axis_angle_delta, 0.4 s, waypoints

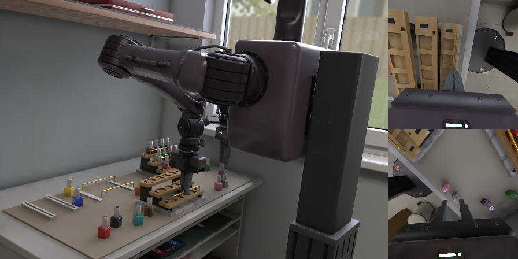R 387 -249 118, 0 0 -100, 87 -48 0, 29. L 336 16 67, 0 0 -100, -99 -14 0, 2. Base. Camera -401 857 470, 64 -75 -18, -74 -66 9

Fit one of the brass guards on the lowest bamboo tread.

right position: 0.0 0.0 0.0
left position: 0.0 0.0 -0.5; gripper: 0.0
base: 0.0 0.0 0.0
